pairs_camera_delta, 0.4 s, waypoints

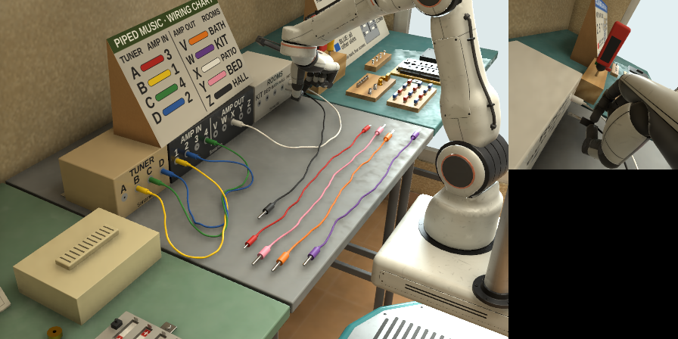R 138 -212 1797, -9 70 71, 53 -56 63, 0, tips 25 51 155, 26 78 157, 9 64 89, -14 62 79, -31 59 72. Base. Camera 800, 0 -85 -52

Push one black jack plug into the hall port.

position x=-11 y=-5 z=+5 rotation rx=+0.3 ry=-0.2 rz=+0.2 grip=+1 thumb thumb_x=+1 thumb_y=+7 thumb_z=-3 index index_x=+1 index_y=-6 index_z=-4 middle middle_x=+0 middle_y=+0 middle_z=+0 ring ring_x=+0 ring_y=+0 ring_z=-1 little little_x=+1 little_y=+0 little_z=+1 | base forward=+0 left=+0 turn_left=+0.0
